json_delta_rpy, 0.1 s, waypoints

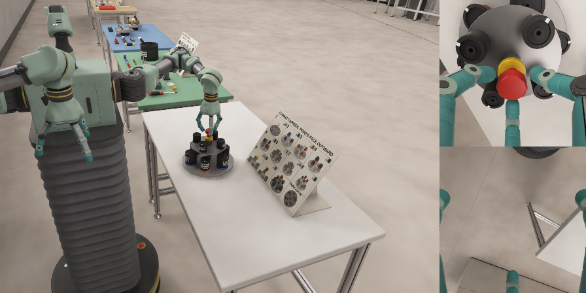R 384 -9 378, 0 0 -100, 0 100 0, 142, tips 0 -82 147, 71 41 147, -71 41 147. L 59 538 179, 0 -1 -100, -28 96 0, 44, tips 0 30 146, 26 -16 146, -26 -15 146. Base. Camera 1247 61 866, -78 35 -52, 38 92 5

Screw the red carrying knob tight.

{"right": {"position": {"x": 0.1, "y": 0.4, "z": -0.8}, "rotation": {"roll": 0.0, "pitch": -0.1, "yaw": 0.0}, "thumb": {"thumb_x": 0.0, "thumb_y": 0.1, "thumb_z": 0.0}, "index": {"index_x": 0.0, "index_y": -0.1, "index_z": 0.0}, "middle": {"middle_x": 0.0, "middle_y": -0.1, "middle_z": 0.0}}, "left": {"position": {"x": 0.1, "y": -0.6, "z": -0.2}, "rotation": {"roll": 0.0, "pitch": 0.1, "yaw": 47.3}, "thumb": {"thumb_x": 0.0, "thumb_y": 0.7, "thumb_z": 0.0}, "index": {"index_x": 0.1, "index_y": 0.0, "index_z": -0.1}, "middle": {"middle_x": -0.1, "middle_y": 0.0, "middle_z": -0.1}}, "base": {"forward": 0.0, "left": 0.1, "turn_left": 0.0}}
